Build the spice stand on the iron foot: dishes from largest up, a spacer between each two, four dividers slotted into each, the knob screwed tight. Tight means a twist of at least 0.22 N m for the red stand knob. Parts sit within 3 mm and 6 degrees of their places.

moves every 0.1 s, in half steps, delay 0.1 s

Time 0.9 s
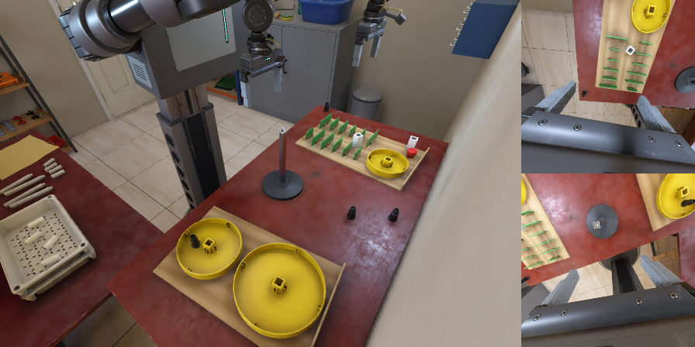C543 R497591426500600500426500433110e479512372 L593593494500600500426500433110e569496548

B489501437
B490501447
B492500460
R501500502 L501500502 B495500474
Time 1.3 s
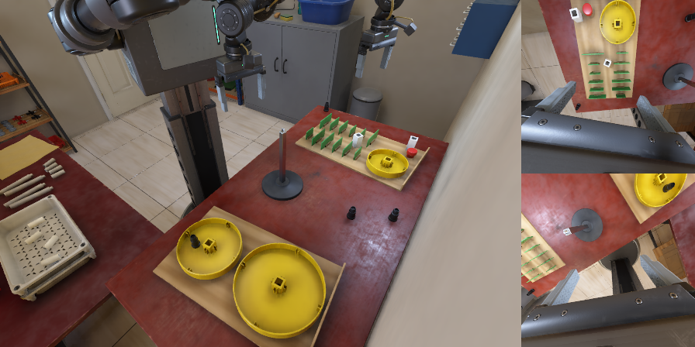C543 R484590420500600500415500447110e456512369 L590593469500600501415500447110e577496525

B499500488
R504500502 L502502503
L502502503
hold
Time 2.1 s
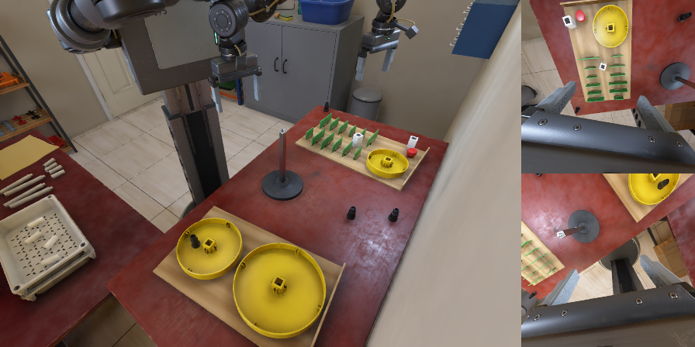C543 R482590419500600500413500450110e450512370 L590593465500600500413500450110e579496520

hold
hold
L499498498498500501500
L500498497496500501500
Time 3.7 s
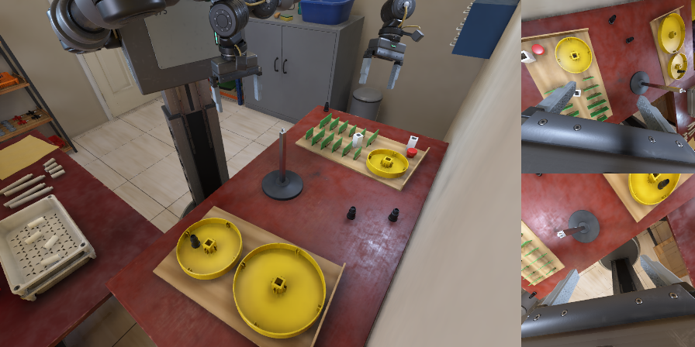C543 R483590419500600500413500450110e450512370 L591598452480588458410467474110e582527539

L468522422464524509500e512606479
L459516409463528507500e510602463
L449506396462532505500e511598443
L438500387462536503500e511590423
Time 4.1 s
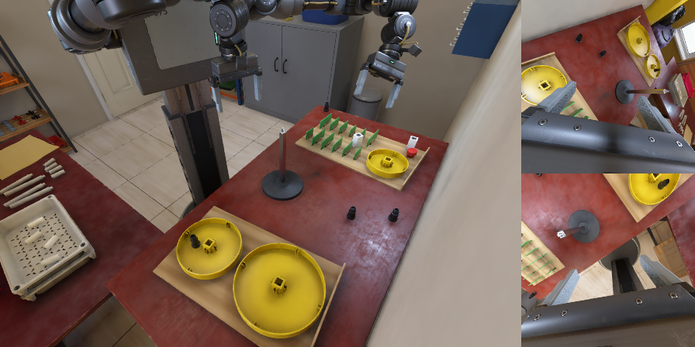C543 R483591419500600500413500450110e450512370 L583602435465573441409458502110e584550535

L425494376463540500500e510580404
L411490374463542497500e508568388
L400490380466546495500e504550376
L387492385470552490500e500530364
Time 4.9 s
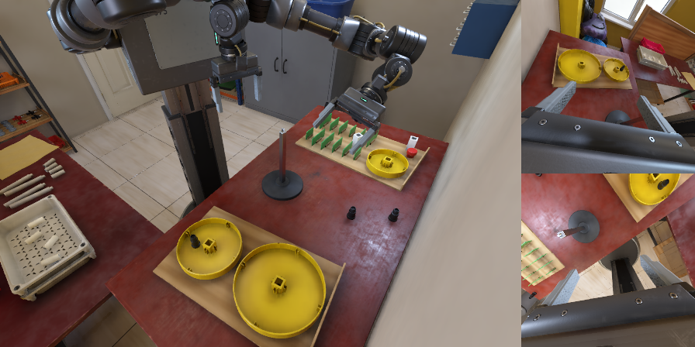C543 R483591419500600500413500450110e450512370 L540601386428553455439485578110e586572483

L391504448481560467500e467442366
L406504459483558466500e460430376
L424504466485556462500e452418386
L441504473485552459500e449412399
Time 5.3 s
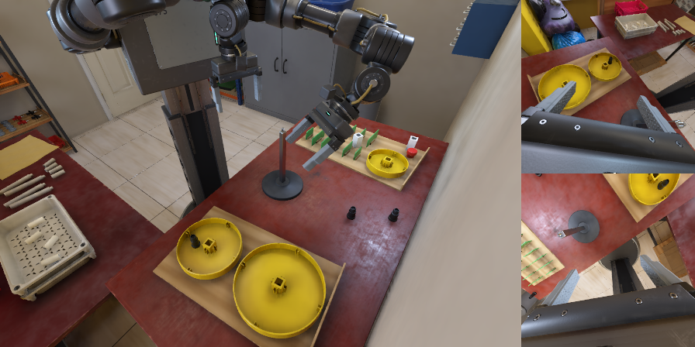C543 R483590419500600500413500450110e450512370 L517602375428567480479507598110e579560453

L459504478485550456500e443412411
L478500479487548458500e441410422
L493494480489544458500e437408434
L506490481489540458500e437412447
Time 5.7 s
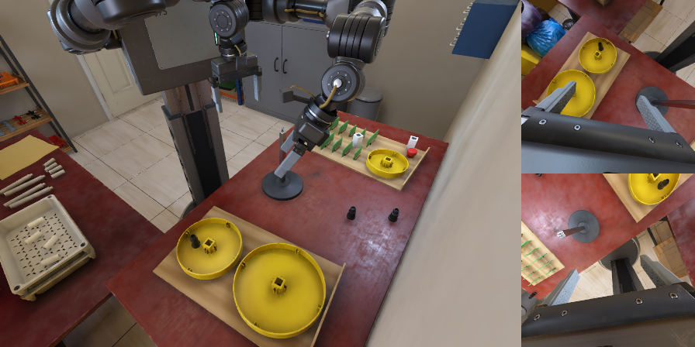C543 R482591419500600500413500450110e450512370 L510603370448585496521517596110e567540433

L516484481491536460500e436418455
L523482484495530462500e441430466
L526478481494526465500e444436474
L529476482494524467500e446440480
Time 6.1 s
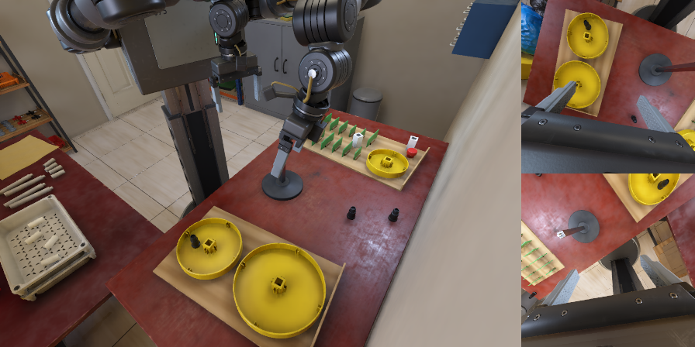C543 R482590419500600500413500450110e450512370 L513599366474597501549512586110e553523423

L528474484496520471500e453450487
L525474490498514477500e460460489
L520478490498512480500e468466493
L514484492497510485500
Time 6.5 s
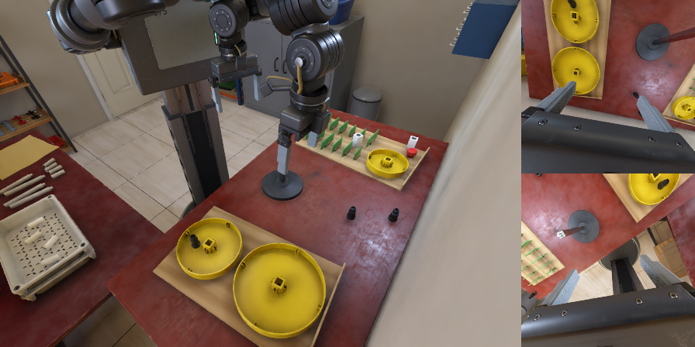C543 R482590419500600500413500450110e450512370 L519594362494600501563503578110e543512420

L509488496499506491500
L506494498
hold
hold
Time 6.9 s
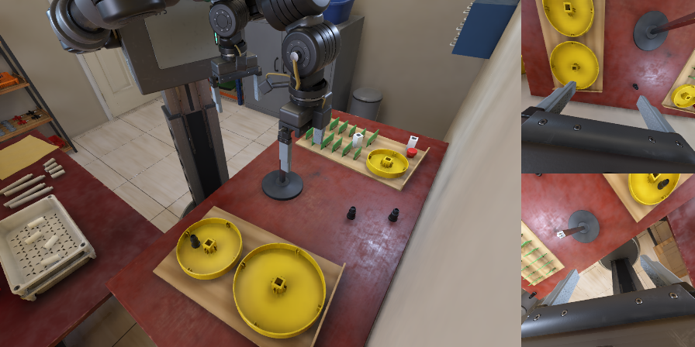C543 R482591419500600500413500450110e450512370 L521592361500600500566500575110e540509419

hold
R490504493500506500460e489490495 L496512498500498500460
R478510484500512500460e476478488 L494526495500496500460e493508493
R459520468500522500460e459466478 L489550491500492500460e488518487
R442528453500530500460e444460471 L482570489500486500460e488538479
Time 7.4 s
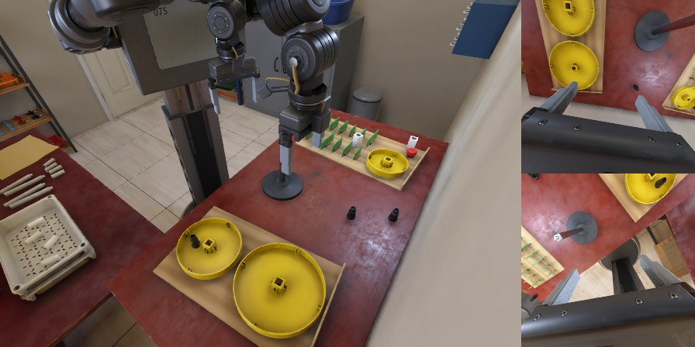C543 R480592418500600500411500454101e448510368 L521595361500600500564500576097e539510418

R427532444500538500460e435464465 L479588485500478500460
R422534440500542500469e432488453 L480594482500472500460
R422538440502542499500e428516446 L479596485499470498472
R422538440501542502500 L479596485499470498500
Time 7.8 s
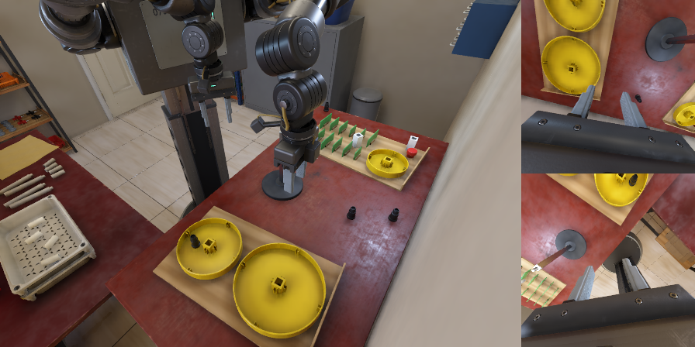C543 R466599406500600499402500480044e435504361 L517613358500600500552500585039e535522413

R421538439501544502500 L479598485500468500500
R421538439500544500500 L479598485498468501500
R421538439500542500500 L479598485497470500500
R421538439498542501500e402532460 L481594487499472498500
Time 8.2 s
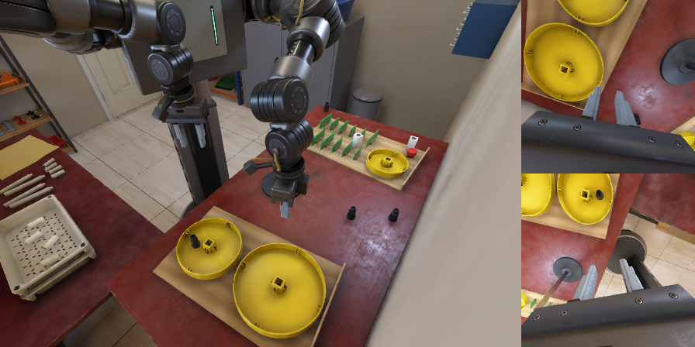C543 R449607393500600500401500512042e417511348 L512634355500600500530500595026e529539408

R422538440498542501500 L485582489500478500500
R422536440500542500500 L490566493500486500500
R422536440500542500500 L495544496499492498500
R421538439498544501500 L497528500
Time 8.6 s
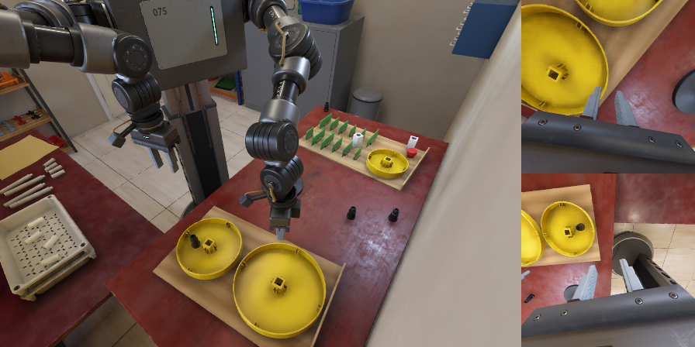C543 R432615379500600501410500543042e393520340 L509652352500600501514499599026e519555407

R421538439498544501500e384536503 L500512500
R422538440500542500500e383530513
R422538440500542500500e386532521
R422538440498542501500e393540526 L500500500
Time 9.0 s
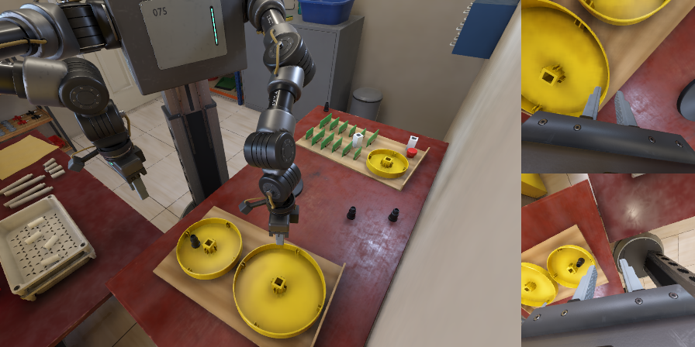C543 R415624366500600501429499570042e367528341 L509656352501600500512500599026e517558407

R421538439498542501500
R425536441498540501500
R434530449500536500500
R444526457500532500500
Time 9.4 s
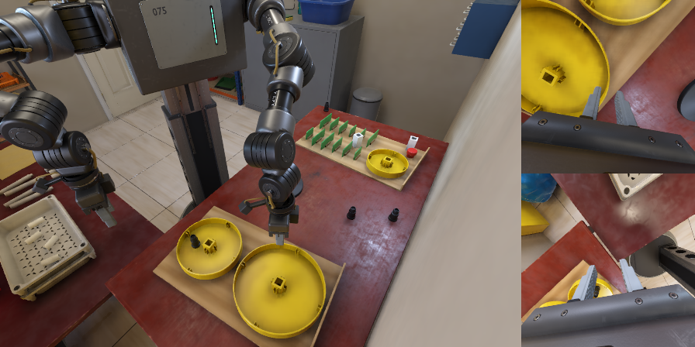C543 R398632353500600501454499589042e345536347 L509656352501600500513500599026e516558407

R463518470497522500500 L501500502
R478510484497512500500
R490504493
R498500497
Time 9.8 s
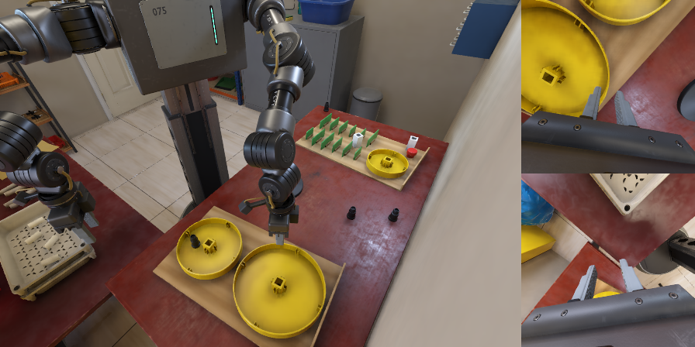C543 R389637346500600500470500595042e336539352 L509656352501600500513500599026e516558407

hold
hold
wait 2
L504512499
L507526500498500501500
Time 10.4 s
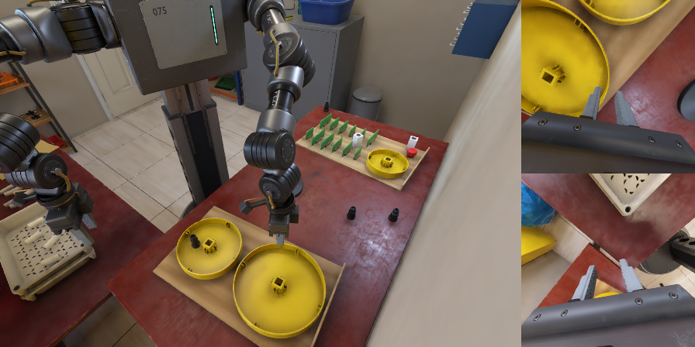C543 R388637345500600500471500596042e335539352 L509656352501600500513500599026e516558407

L504540499
L504548499
L500542500500500500500
L499528498
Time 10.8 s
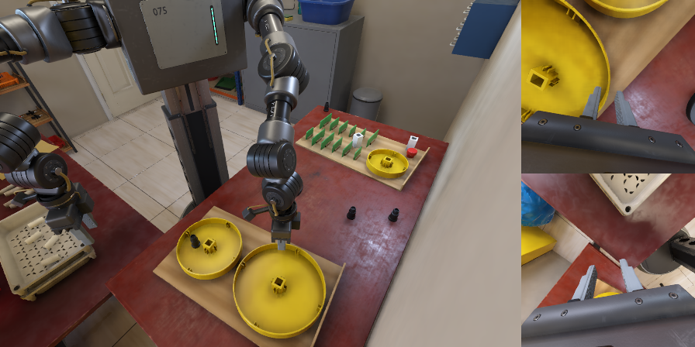C543 R389637345500600500471500596042e335539352 L510664352500600500513500599026e512565408

L500514500
hold
hold
L502500499500500500474
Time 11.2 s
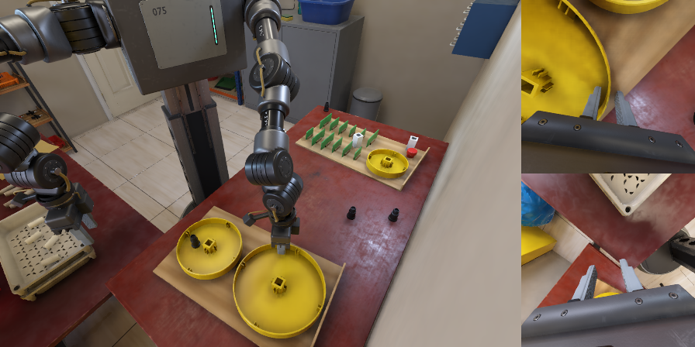C543 R388637345500600500471500596042e335539352 L510668352500600500513500599026e508569408

hold
hold
hold
hold
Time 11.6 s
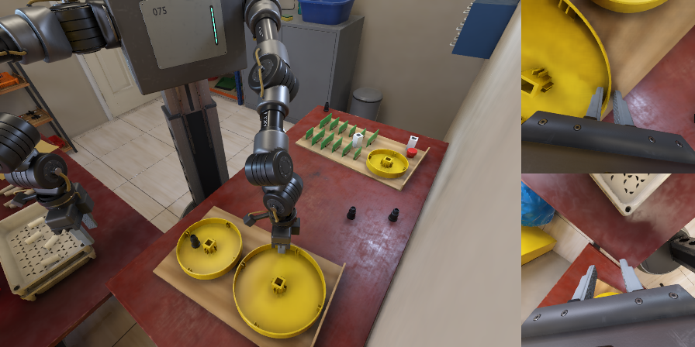C543 R388637345500600500471500596042e335539352 L510668352500600500513500599011e507570408

hold
hold
hold
L500490500
L500476500
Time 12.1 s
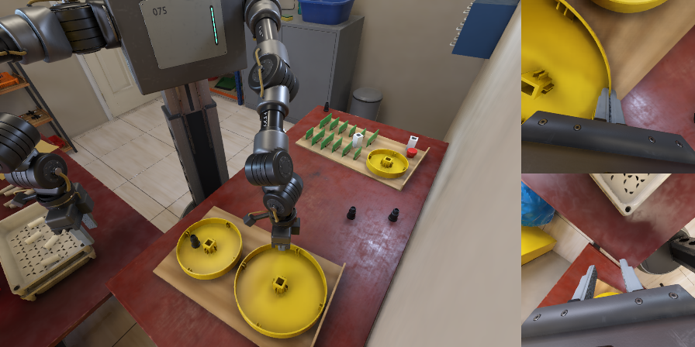C543 R388637345500600500471500596042e335539352 L510668352500600500513500599001e507570408

L503456500
L502438503500504500500
L509422516498516501500
L515416531498530501500
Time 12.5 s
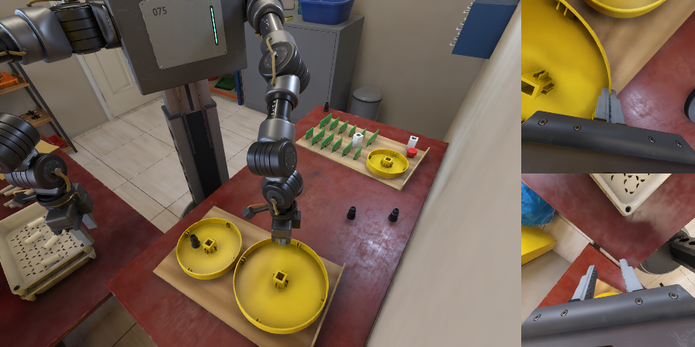C543 R388637345500600500471500596042e335539352 L510659352500600500514499599001e515561407

L521414542498542501500
L524416550500548500500
L527416554500552500500
L528418556501554502500
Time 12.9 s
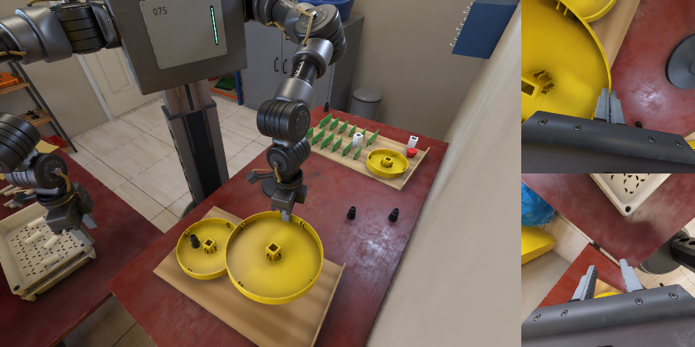C543 R389637345500600500471500596042e335539352 L514641361501600499541500591001e535544411

L528420556501556502500
L528420556501556502500
L532420558500558500500e547420545
L532424558500558500500
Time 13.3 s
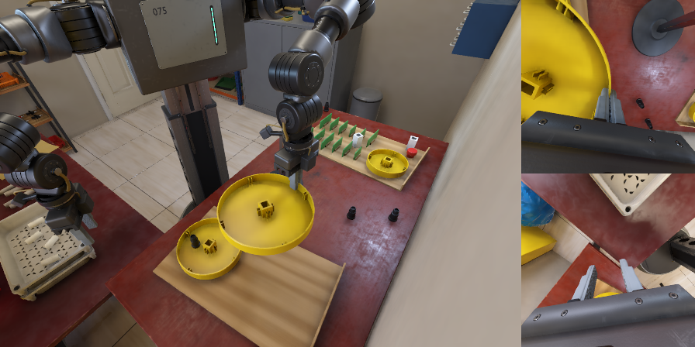C543 R388637345500600500471500596042e335539352 L520623373500600500575500566001e549527420

L532426561501562502500
L534432564503566500500
L537444565502568499500
L537460565501566502500
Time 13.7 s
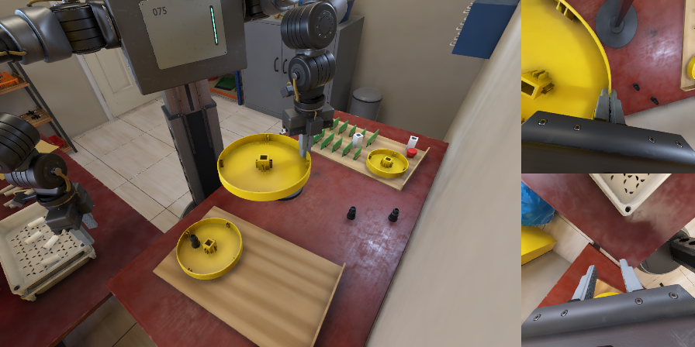C543 R388637345500600500471500596042e335539352 L527608385500600500597500525001e559511431

L537476565501566502500
L535492561501562502500e533480553
L528506552501552502500e528490542
L521512539501540502500
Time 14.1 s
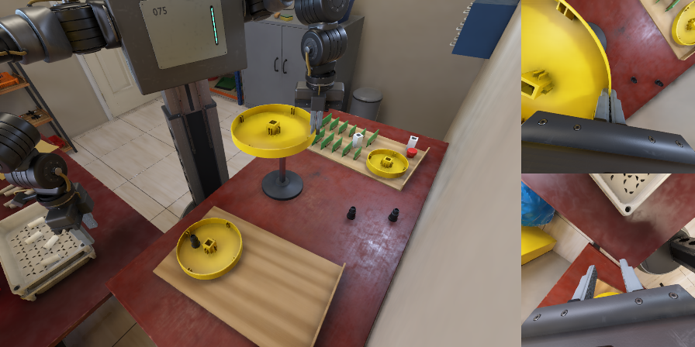C543 R388637345500600500471500596042e335539352 L535602399501600500597499475001e567504444

L512514523501524502500
L507514513501512502500
L502508506
L500502503
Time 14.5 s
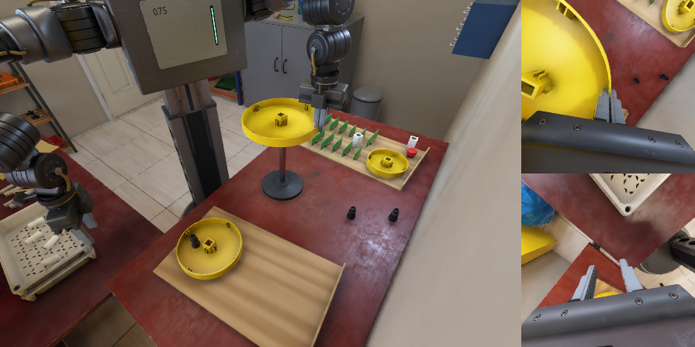C543 R388637345500600500471500596042e335539352 L538605405500600500589500455001e571505448

hold
hold
hold
L501510502501504502500
L501520502500506503500
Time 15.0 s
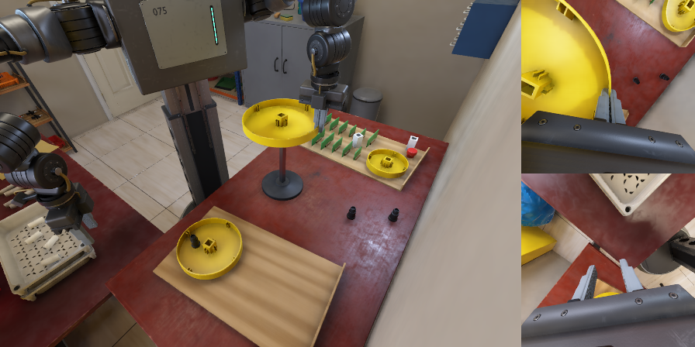C543 R388637345500600500471500596042e335539352 L538605405500600500589500455001e571506448

L500526500
L500526500
L498524501500500500500
L498520501
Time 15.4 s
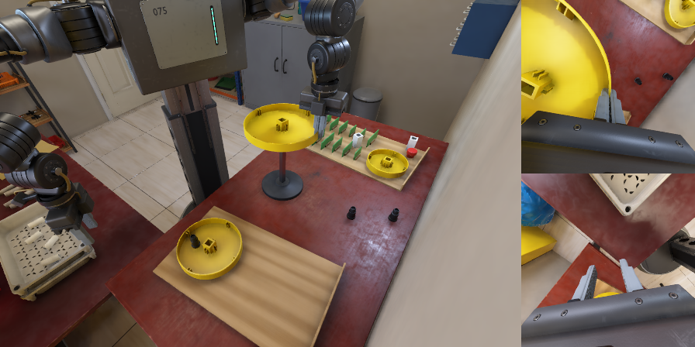C543 R389637345500600500471500596042e335539352 L538611405499600500588500452001e572510447

L498532501
L500554503
L498576504
L497590502
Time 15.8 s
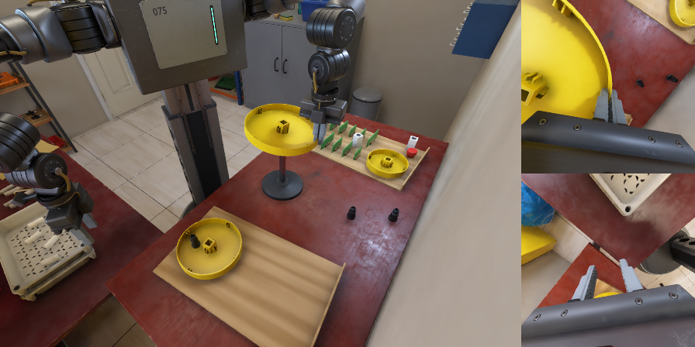C543 R389637345500600500471500596042e335539352 L538617405498600500588502452005e573515445

L495600504e505588479
L500500497501500502500
hold
hold
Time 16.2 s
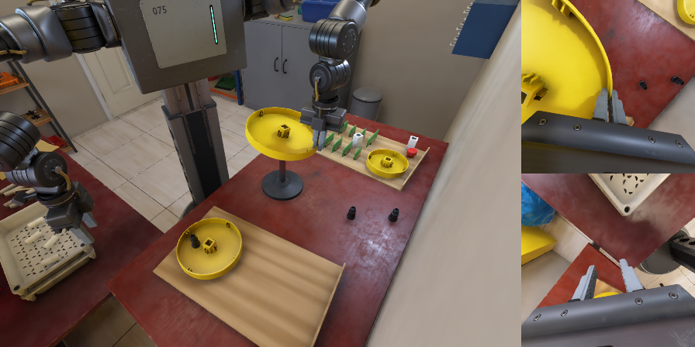C543 R388637346500600500471500596042e336539352 L539621405495600500588504452004e574518446

hold
hold
hold
L500510497
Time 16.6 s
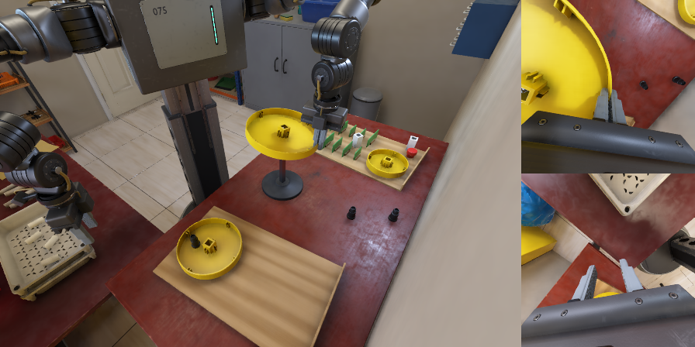C543 R388637346500600500471500596042e335539352 L539620405495600500588505452003e574518446

L502508499
L502506499
L502506499
L502504499
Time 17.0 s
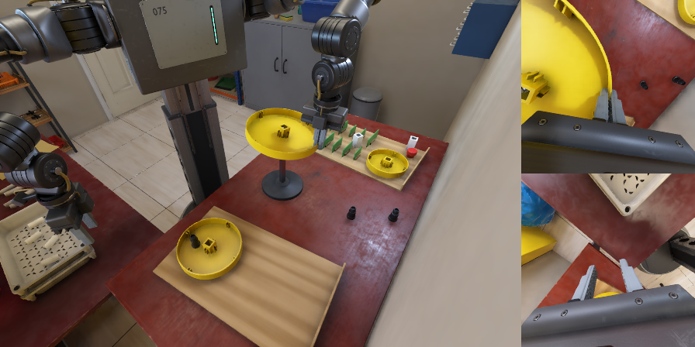C543 R388637345500600500471500596042e335539352 L539620405494600500588505452003e574518446

R502500499 L504504499
L504502499
hold
L504502502
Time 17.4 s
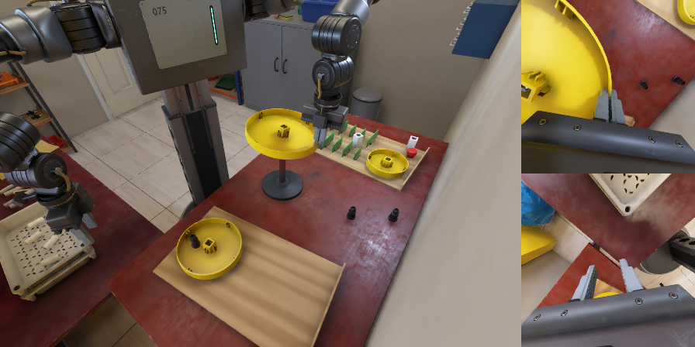C543 R388637345500600500471500596042e336539352 L539619405494600501588505452002e574517447

R502500499 L503502500
L503496500500500493500
L503490500500500493500
L503484500499500491500
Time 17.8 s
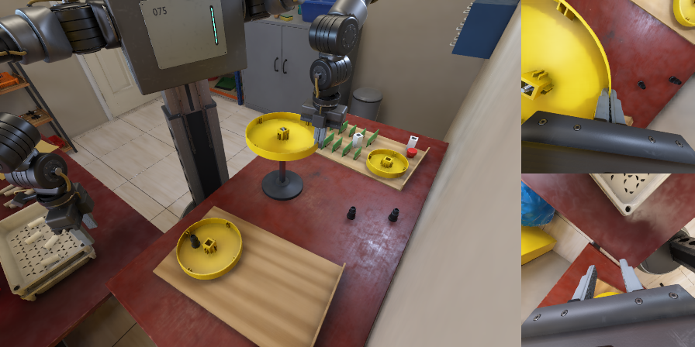C543 R389637345500600500471500596042e336539352 L539618405498600500588502453001e573517446

L503482500500500493500
L502484499501500494500
L502488499
L502492499502500499500
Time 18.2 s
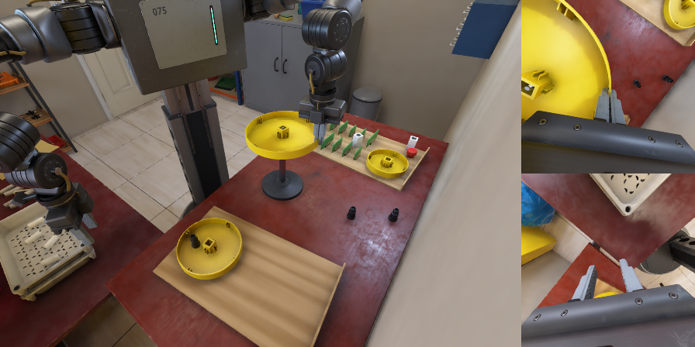C543 R389637345500600500471500596042e336539352 L539615405503600500588497453001e571514444

hold
R498500501 L502498499
hold
hold
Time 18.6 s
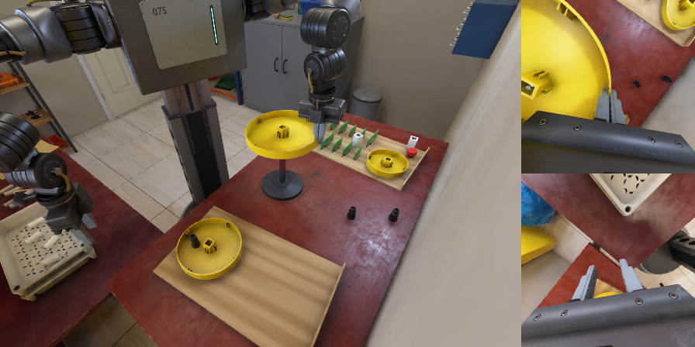C543 R388637345500600500471500596042e335539352 L539615405504600500588497453001e571513444

hold
L502500499500500503500
L502502499499502506500
L502506499500502507500
L500508500
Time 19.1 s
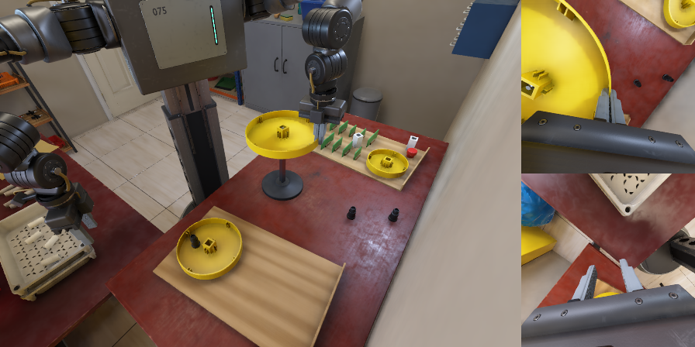C543 R388637345500600500471500596042e335539352 L539615405502600500588498452001e571514444

L500510500501500504500
L500510500
L500508500
L500508500
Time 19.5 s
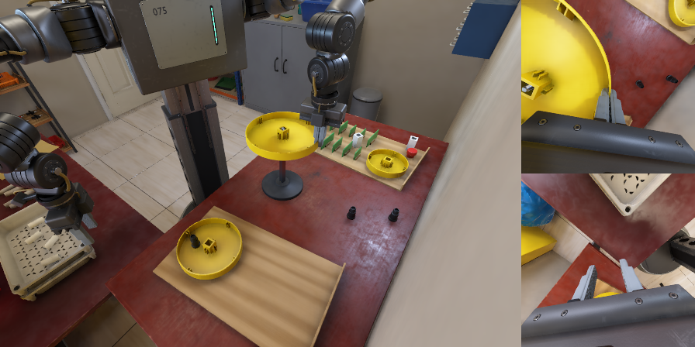C543 R388637345500600500471500596042e335539352 L539618405500600500588500452001e572516445

L500510500
L500510500
L500508500
L500508500500500500500
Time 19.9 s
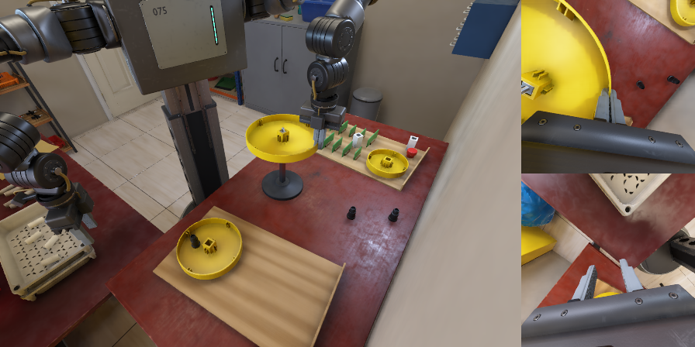C543 R388637345500600500471500596042e335539352 L539620405500600500588500452001e572517444

L500506500
hold
hold
L500512500
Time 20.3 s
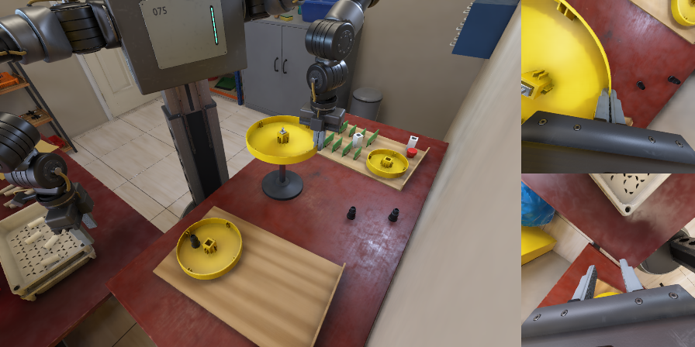C543 R388637345500600500471500596042e335539352 L539621405500600500588500452001e572518444

L500528500
L500550500
L500566500
L500574500e502570489
